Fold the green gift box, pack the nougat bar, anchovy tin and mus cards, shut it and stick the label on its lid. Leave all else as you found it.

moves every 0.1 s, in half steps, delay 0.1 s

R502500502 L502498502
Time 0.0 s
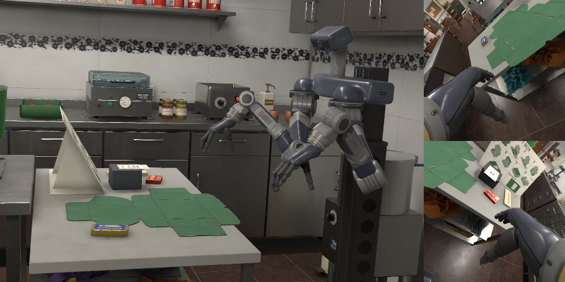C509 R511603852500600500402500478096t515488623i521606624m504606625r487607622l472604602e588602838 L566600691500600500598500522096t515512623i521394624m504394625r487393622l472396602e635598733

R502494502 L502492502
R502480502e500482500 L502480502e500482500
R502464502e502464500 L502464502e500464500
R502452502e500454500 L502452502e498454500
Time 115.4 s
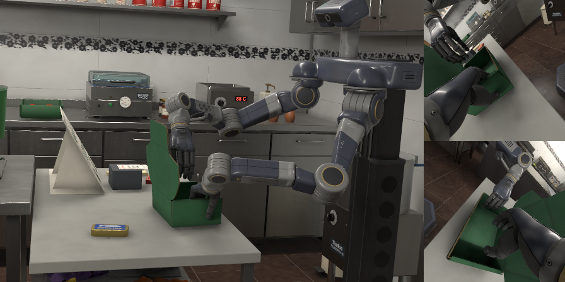C509 R483601727500600502525502403058t515511624i521583626m504583625r487584622l473586609e518569810 L503624688494597522524523406004t517454623i522435625m504436624r488436620l473435609e584587650

Lt499476487 B504452499
B504452499
B503461499
B502477500
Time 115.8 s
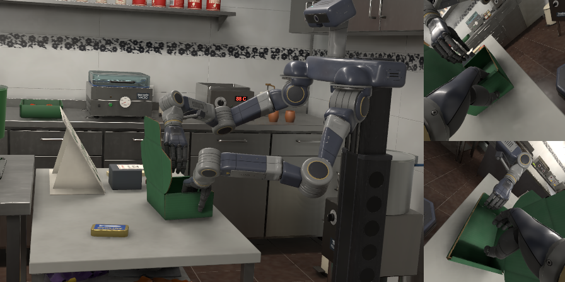C509 R476601747500600502524502403058t515511624i521583626m504583625r487584622l473586609e512569828 L495624708495597522524522405004t517454623i522435625m504436624r488436620l473435609e577587668

Lt498477488
hold
hold
hold
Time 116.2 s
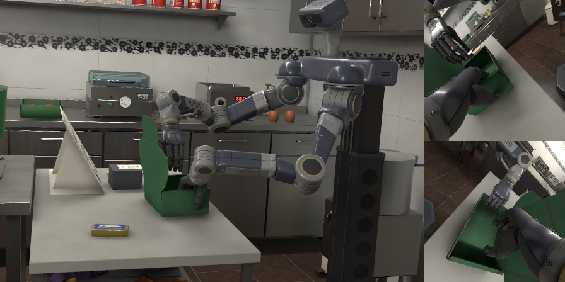C509 R474601751500600502524502403058t515511624i521583626m504583625r487584622l473586609e510569833 L493624712495597522524523406004t516454623i522435625m504436624r488436620l473435609e575587673

hold
R499500510498500500500
hold
hold
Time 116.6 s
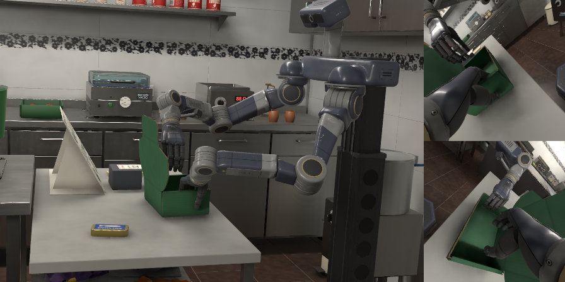C509 R474601752500600502524502403058t515511624i521583626m504583625r487584622l473586609e510569833 L493624713495597522524523406004t516454623i522435625m504436624r488436620l473435609e575587673

hold
hold
R512498502500504500500 L504498499500504500500
R520500503500510500500 L507498497500510500500
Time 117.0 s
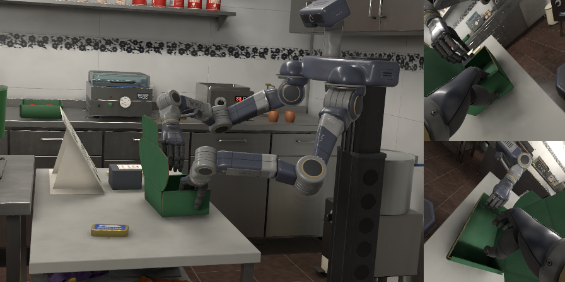C509 R474601751500600502524502403058t515511624i521583626m504583625r487584622l473586609e510569833 L493624712495597522524523406004t516454623i522435625m504436624r488436620l473435609e575587673

R524500502500512500500 L509498495500512502500
R524498502500510500500 L509498495500510502500t498478488l501502499
R516498502500506500500 L507498497502506500500
hold
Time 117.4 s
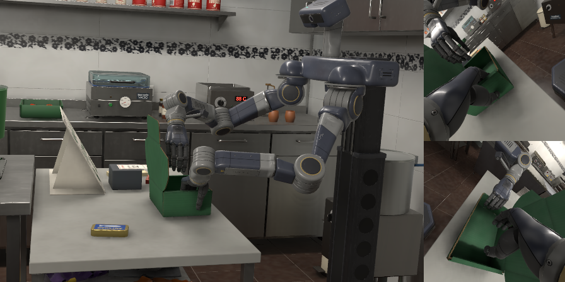C509 R478601751500600502517502401058t515511624i521583626m504583625r487584622l473586609e512572836 L495624711496597522517523404004t516454623i522435625m504436623r488436620l473435609e574586673

hold
R502498500 Lt498478489r500502500l501500500
hold
hold
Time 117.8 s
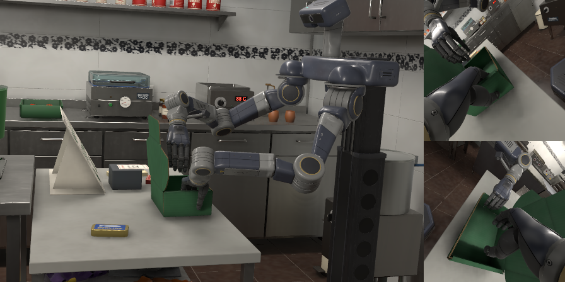C509 R479601751500600502516502401058t515511624i521583626m504583625r487584622l473586609e512573837 L495624711497597523516523404004t516454623i522435625m504436623r488436620l474436608e573585673

hold
L504496503r500503499
hold
hold
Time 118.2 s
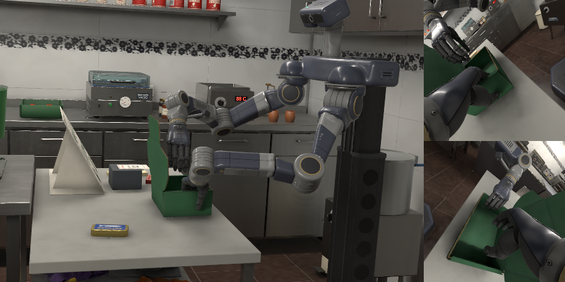C509 R479601751500600502516502401058t515511624i521583626m504583625r487584622l473586609e512573837 L495624711496597523516523404004t516455623i522435625m504436623r488436621l474435609e573585673

hold
R507484519495516493500 L501510508477490494500t498488495i499508498m500503499r500502500l499500500
R510470540490530484500 L498520516457480491500t500499500i500501500m500501500r501500500l499500500
R511466550487536480500 L499516518466484495500t500501500i500498500m500498500r500498500l500498500
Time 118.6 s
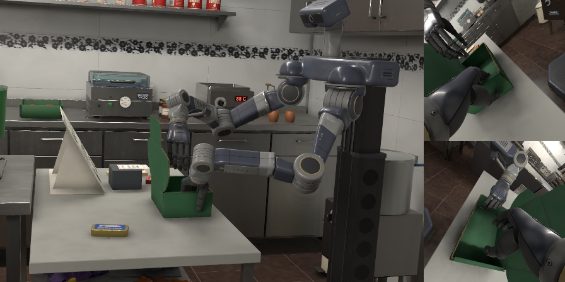C509 R480599754504600499508499400058t515511624i521583626m504583625r487584622l473586609e513573838 L495626711498599511521512403004t516455623i521436625m504436623r488436621l474435609e573585672

R506468552489536476500 L500518514484494498500t500502499i500496500m500497500r500497500l501497500
R500470551492536474500e522510540 L499512508t501502499i500495500m500495500r500496500l501495500
R497472550492538473500e521506537 Lt500513500i500491501m500491501r500492500l500491500
R496472554492538471500e521506534 Lt499527501i500484501m500483502r500485501l499486501
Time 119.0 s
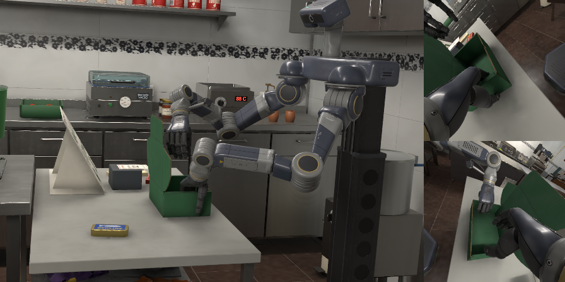C509 R481592764520597488479492403058t515511624i521583626m504583625r487584622l473586609e518577848 L494628713500600500526500403012t516458623i521431625m504432623r488433621l474431609e573585673

R493472558493538469500 Lt499529501i500481500m500482501r500485501l499481500
R487476559493538467500 Li500488500m500487501r500488500l499488500
R481480558495538465500 L502500500i500497500m500496500r500495500l499496500
R475484559495538463500 Li500503500m500502500
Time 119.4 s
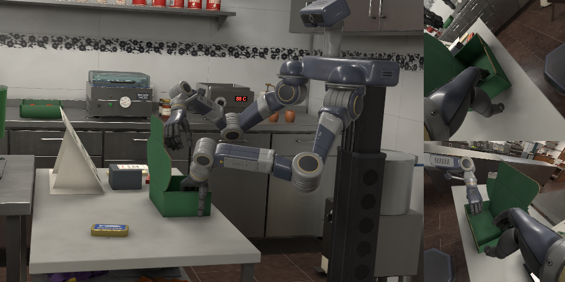C509 R479586777538589474450496414058t515511624i521583626m504583625r487584622l473586609e524579855 L495628713500600500526500403059t515487624i521413625m504413625r488417622l473413609e573585673

R469486558496538461500 L502494500l500501500
R465490557496540459500e501486518 L500466500
R464494553496538461500e500484516 L498434500m500501500
R479496531498522475500 L498420500
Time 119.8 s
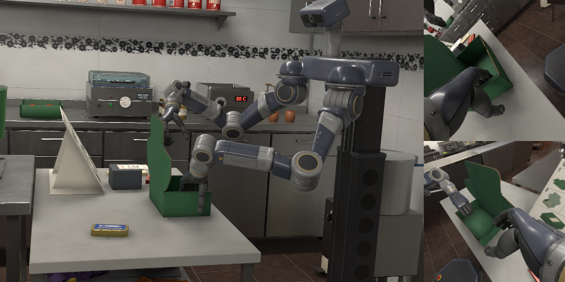C509 R472583789552574457427512432058t515511624i521583626m504583625r487584622l473586609e525578859 L494623713500600500526500403058t515489624i521416625m504416625r488416622l473414609e572584672

R495498509 L501424496e482466483
R502500498 L505440481e489468480
L503458464
L492480456
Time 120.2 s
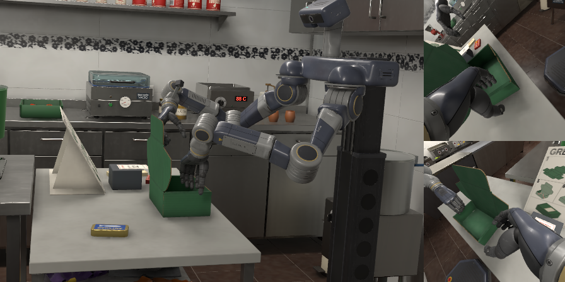C509 R470583791555569454425517437058t515511624i521583626m504583625r487584622l473586609e525577860 L494609710500600500526500403058t515489624i521416625m504416625r488416622l473414609e570577668

L482498459
L485508476
L495514493
L502510500
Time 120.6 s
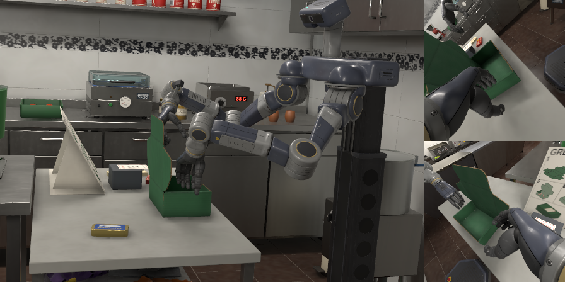C509 R470583791555570454425517437058t515511624i521583626m504583625r487584622l473586609e525577860 L491609703500600500526500403058t515489624i521416625m504416625r488416622l473414609e568574667

hold
hold
hold
R486494500505518481500 L501504506
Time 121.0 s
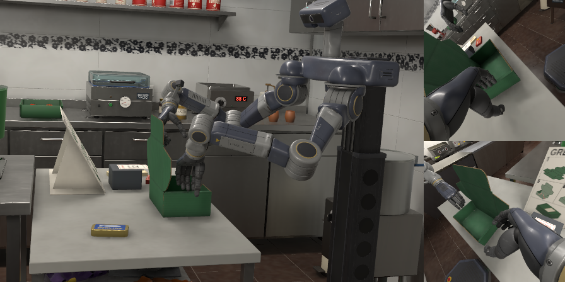C509 R470583791555570454425517437058t515511624i521583626m504583625r487584622l473586609e525577860 L491609704500600500526500403058t515489624i521416625m504416625r488416622l473414609e568575667

R467488501510536461500 L499510510
R464486501511542455500 L499518506
R466486499511542455500 L502526500
R470488498511542453500 L502534498i499498500
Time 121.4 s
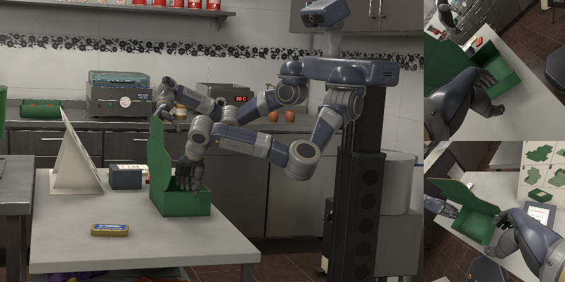C509 R464580791559557443420543459058t515511624i521583626m504583625r487584622l473586609e521572859 L491610705499600501526502403056t515489624i522418625m504418625r488416622l473414609e568575668

R470488496511542453500e475464490 L503540496i499498501
R470490496509542453500e477464491 L503542494i499497501m500498501
R473488494509540453500 L503544494m500498502
R475488492509540451500 Li499497502m500498502
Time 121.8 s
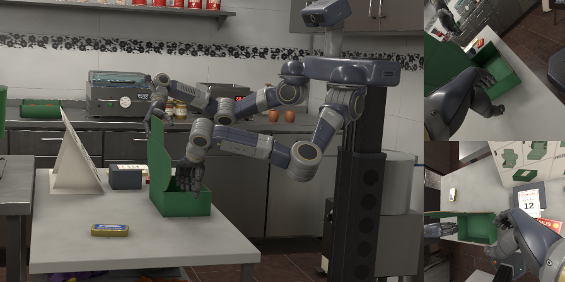C509 R457576790556539427435575490058t515511624i521583626m504583625r487584622l473586609e515563856 L491611705498600505526505403056t515489624i522418624m504418624r488416622l473414609e569576669

R477488489510542449500 L503542496i498496502m500497502
R480488485510542449500 L503528496
R482488483509540451500 L500514498m500497502
R487488482507540451500 L500496500i499496501
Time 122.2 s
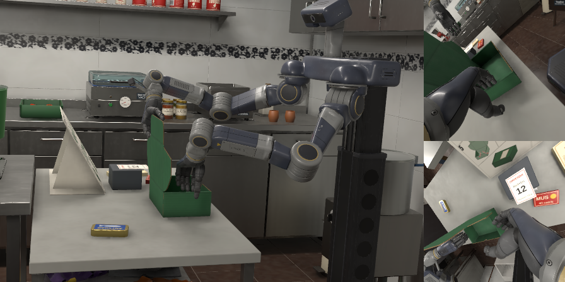C509 R453573787545527415464593510058t515511624i521583626m504583625r487584622l473586609e511559852 L491611705499600505526505403057t515489624i521417626m504417625r488416622l473414609e569577669

R491486478508540449500 L502480500m500498502
R496486475508540449500 L504476499i500500499
R500486472507540451500e488480474 L503482505494500499500i501502499m500501499e493482493
R503490466507540451500 L495490546490498499500
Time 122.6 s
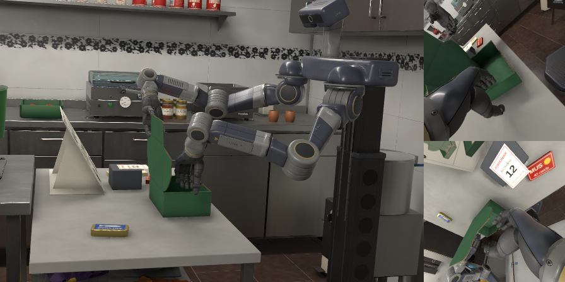C509 R449571781526518405507598520058t515511624i521583626m504583625r487584622l473586609e508555846 L490608705500600500526500403060t515489624i520415626m504414627r488416622l473414609e568575668

R504494462505540450500 L485496589484498496500i501501500m500502499
R504500460506538448500 L481502602486498496500
R508506463505536452500 L484512595492498499500e458494536
R508504475502524470500 L494534568498498500500e480510527
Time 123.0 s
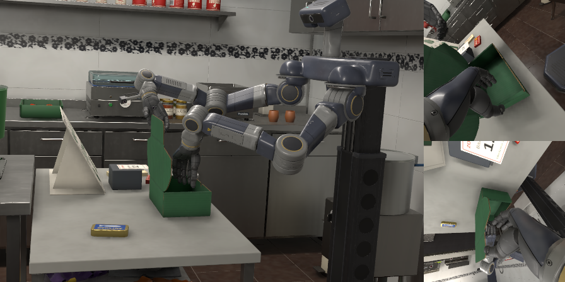C509 R449570773504518402548586517058t515511624i521583626m504583625r487584622l473586609e506554841 L487608722503600491527491404058t515489624i521416625m504417626r488416622l473414609e560572672

R507500491501508490500 L502556543504498503500e499528522
L509582518510498503500e524548516
R505498495 L514594500514498504500e539556512
R510500473500500502500 L511574494510498503500e529540508
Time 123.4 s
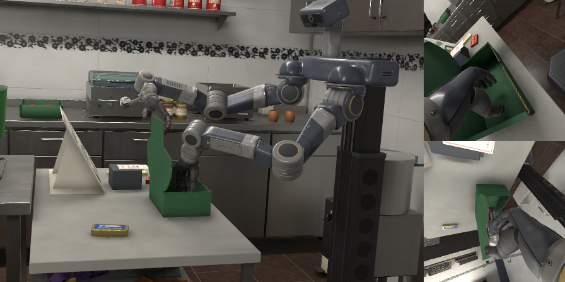C509 R449570770498519402557581514058t515511624i521583626m504583625r487584622l473586609e506556840 L487622730502600495528495404058t515489624i521416625m504417626r488416622l473414609e560577677

R518500450499500504500 L505542497504500503500
R521500442499500506500 L500528498
R520502446497500510500 L502524498
R523510469489498531500e519540523 L502526498
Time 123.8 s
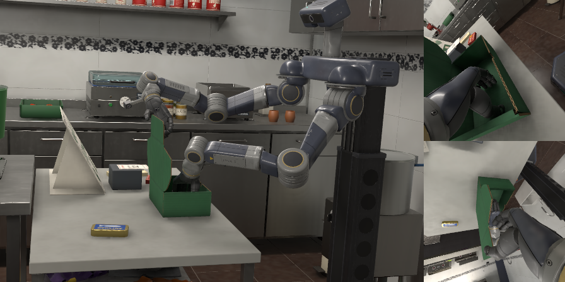C509 R453570760498518402554583514058t515511624i521583626m504583625r487584622l473586609e506558838 L488630730500600500529500404057t515489624i521417625m504418625r488416622l473414609e564583678

R523514495484496554500 Lm500498500
R525514510480496568500
R525512510478496567500 Lt500500501m500497501
R521512509481494560500 Li499499501
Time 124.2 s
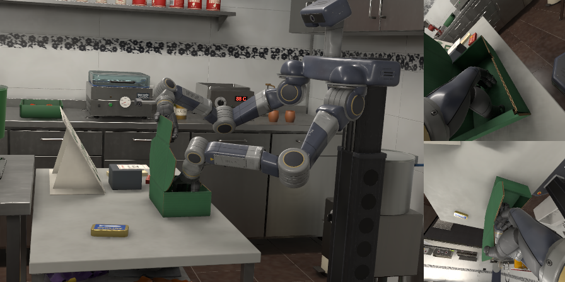C509 R458572758496503400515599503059t516510624i520583626m504583625r487584622l473586609e514571846 L487630730500600500529500404057t515490624i522418625m504418625r488416622l473414609e564583679

R519514507486492553500i501500500e551556522
R517516507488490551500i502500500 Li499498501m499497501
R517518507488488553500t496503500 Lt499500500i499498500
R515526506489486561500t495503500 Lm499496501
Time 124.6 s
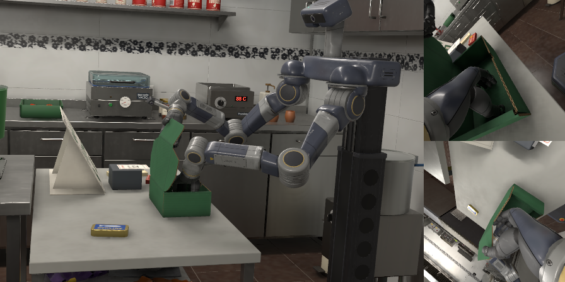C509 R463574760504492400475597491060t519508624i519582625m504583625r487584622l473586609e526585851 L488630730500600500529500404057t515490625i521418626m504418625r488416622l473414609e563583679

R512534504490484567500t494504500i503502500 Li499497500m500496501
R504542503493486558500t493504500i503504500
R498546502496490542500t493504500i503506500e534528491 L503526496
R492546499t492503500
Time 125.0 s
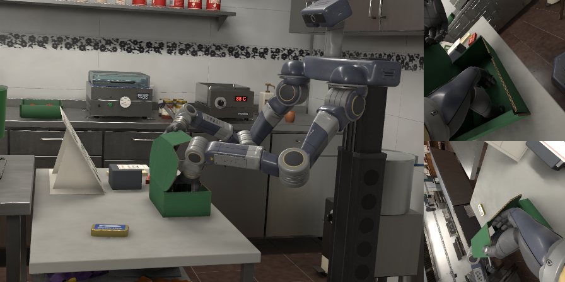C509 R466581761518490402439577481056t518510625i521579625m504583625r487584622l473586609e537596849 L488630730499600500529500404057t515490624i521418625m504417625r488416622l473414609e563583679

R488544496i502507500 Lm500496501
R490532497t492503499i502507499 Li499497500
Rt493503499i501507499
Rt494504499 Li499497501
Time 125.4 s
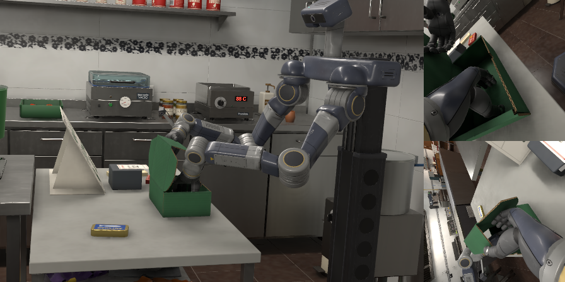C509 R465587761520491402435573480059t514510625i522583625m504583625r487584622l473586609e540598848 L488630730500600500529500404057t515489624i521417625m504417625r488416622l473414609e564583679

Ri500505500 Li499497501
R497508508504500501500t495499500i500509500m500504500r500504500l500504500
R501522549519498509500t496489500i500518499m500513500r500513500l500508498
R504536594536496519500t497487499i500518498l500508498 Li499496500
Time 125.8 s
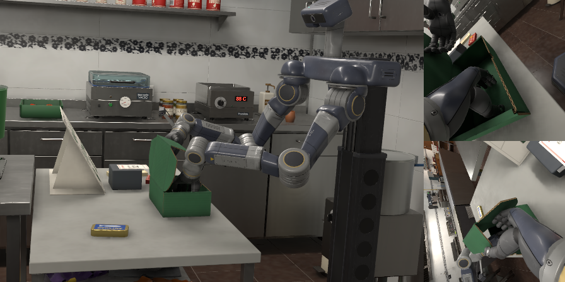C509 R466588762520494402434572482065t512507624i522589625m504585625r487586622l472589609e541599848 L488630730500600500529500404057t515489624i521417626m504416625r488416622l473414609e564584679

R493536612538494528500t498489499i499510499e517488545
R480524604532490531500t504495500i499498501l500503499e504480543
R458514579524490528500t505499501i499494502l500502499e481472530 Lt499501500
R438500549518490527500t505502501e459462516
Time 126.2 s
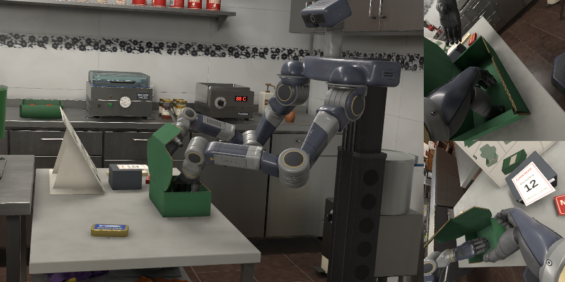C509 R463596785523523405420559495088t511495624i521601625m504596625r487596622l473596607e544596856 L488630730500600500529500404057t515489624i521417625m504416625r488416622l473414609e564584679

R416486518515486533500e435450504
R400474495516482539500t501501500i500499500 Lt499501500
R393474474515476547500
R395482460512474552500 Lm501497502
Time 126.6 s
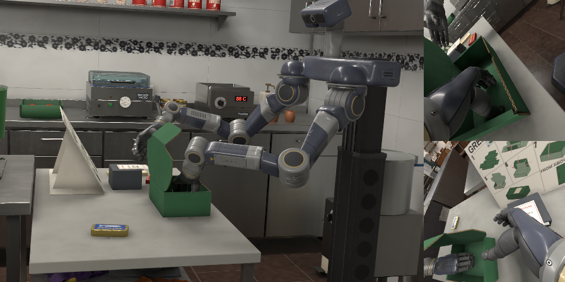C509 R444593789525541412408537490084t515497625i521597626m504596625r487596622l472597606e531586857 L488630730500600500529500404057t515489624i521417625m504417625r488416622l473414609e564584679

R423502450509476550500 Lt499501500
R456516445508476544500 Li499495500
R487508427505474545500
R507494416505472549500 Lm500496502
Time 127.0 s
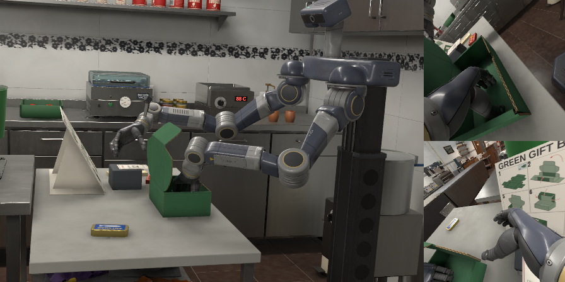C509 R430594778525555421404504472084t515497625i521596626m504596625r487597622l472597606e517577845 L487630730499600500529500404058t516490624i521417625m505417625r488416622l473414609e564584679

R511494443503482531500
R505498481500494510500
Lt498501500
Li500498500m499496501
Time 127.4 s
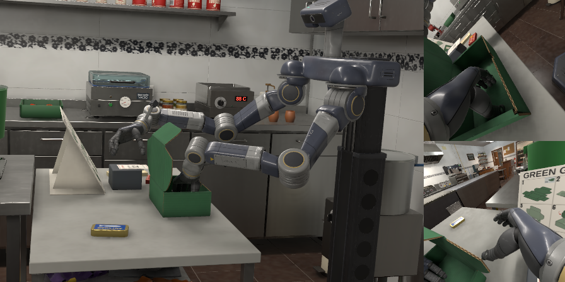C509 R431593768523561424409486461084t515497625i521596626m504596625r487597622l472597606e516578839 L487630730499600500529500404059t516490624i520415625m505417625r488416622l473414609e564584679

Lm499496502
hold
R498502500 Li500499501m499496502
R496502499
Lt497501501
Li501499500
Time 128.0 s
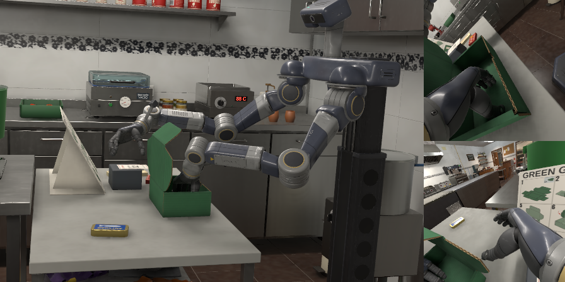C509 R431593768523561424409486461084t515497625i521596626m504596625r487597622l472597606e516578839 L487630730499600500529501404059t515490624i520416626m504417625r488416622l473414609e564584679

Lm498495501
Lt498500500i501497500m499497501
R515504506e511508518 Lt500495499i501500500m499500500
R543504521 Lt500489499i501503500m500502500
